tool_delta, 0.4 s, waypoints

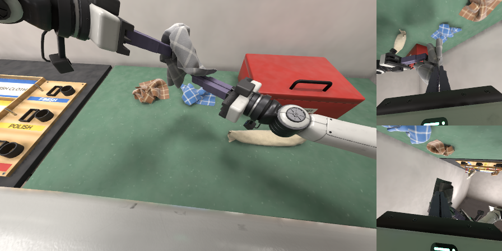R 27 240 346, -78 0 63, -63 0 -78, 2. L -59 160 353, 64 53 55, -65 0 76, 4. Base. Head 6 54. Camera 1269, 0 81 58, 100 0 0

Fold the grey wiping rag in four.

R499503488473500500498 L516498498519498512496 B500500500
